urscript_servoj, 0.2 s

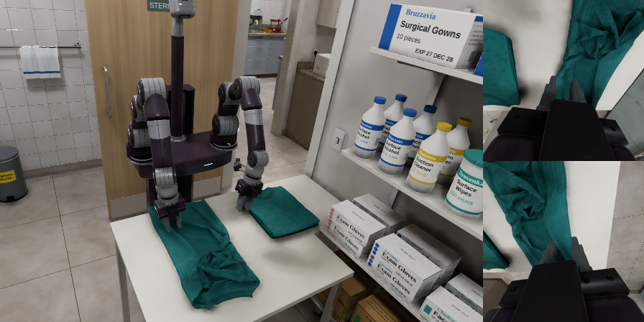R joints 4 29 10 115 16 29 -19, 404 -180 1010, -4 14 -99, 1 -99 -14, 31. L joints -7 13 40 96 15 34 -5, 404 113 1011, -4 -14 -99, 0 -99 14, 28. Torso joints 799. Base. Camera 1294 -498 1815, -73 48 -48, 49 86 10
servoj([0.0636, 0.5097, 0.1771, 2.0102, 0.2836, 0.5130, -0.3247]) # right
rq_move(170) # right
servoj([-0.1260, 0.2257, 0.6967, 1.6685, 0.2593, 0.5882, -0.0958]) # left
rq_move(179) # left
set_torso([0.799])
set_base([0.000, 0.000, 0.0000])

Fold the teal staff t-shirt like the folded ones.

servoj([0.0328, 0.5574, 0.1951, 1.9754, 0.2906, 0.4674, -0.3746]) # right
rq_move(164) # right
servoj([-0.1256, 0.2268, 0.6963, 1.6673, 0.2593, 0.5889, -0.0959]) # left
set_base([0.000, 0.000, 0.0001])
